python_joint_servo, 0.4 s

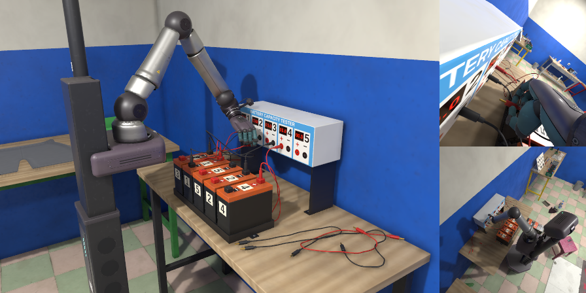R joints -12 40 -6 106 -55 55 143, 503 -94 1042, 7 -17 -98, -6 -98 16, 0, tips 18 37 105, 19 56 107, 7 45 62, -10 43 56, -22 42 51. Torso joints 829. Base. Camera -312 -1192 1502, 49 81 -32, 85 -53 -2
arm.servo_j([-0.203, 0.691, -0.101, 1.851, -0.967, 0.968, 2.495])
arm.gripper.move(0.000)
arm.move_thumb(0.018, 0.037, 0.105)
arm.move_index(0.019, 0.056, 0.107)
arm.move_middle(0.007, 0.045, 0.062)
arm.move_ring(-0.010, 0.043, 0.056)
arm.move_little(-0.022, 0.042, 0.051)
torso.move(0.829)
base.move(0.000, 0.000, 0.000)

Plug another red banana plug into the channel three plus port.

arm.servo_j([-0.146, 0.726, -0.071, 1.720, -0.873, 0.994, 2.400])
arm.move_thumb(0.020, 0.058, 0.091)
arm.move_index(0.024, 0.034, 0.089)
arm.move_ring(-0.010, 0.042, 0.057)
arm.move_little(-0.021, 0.041, 0.051)
